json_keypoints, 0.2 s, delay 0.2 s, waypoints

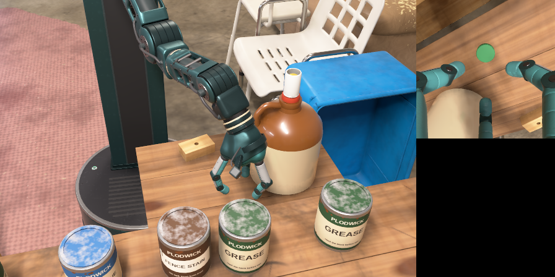R 644 258 808, 0 0 -100, -79 -61 0, 60, tips 0 -39 152, 33 19 152, -34 19 153. Camera 1323 89 1521, -76 11 -64, 16 99 -2
{"arm": {"points": [643.3, 258.2, 927.7, 675.5, 282.2, 807.6, 611.6, 233.4, 807.7], "thumb": [0.0, -38.6, 152.3], "index": [32.9, 19.0, 152.2], "middle": [-33.7, 19.5, 152.6]}}

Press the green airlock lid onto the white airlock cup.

{"arm": {"points": [643.0, 257.7, 886.9, 675.3, 283.2, 767.2, 611.5, 233.3, 766.7], "thumb": [0.0, -39.5, 152.3], "index": [33.0, 19.0, 152.2], "middle": [-33.9, 19.8, 152.2]}}
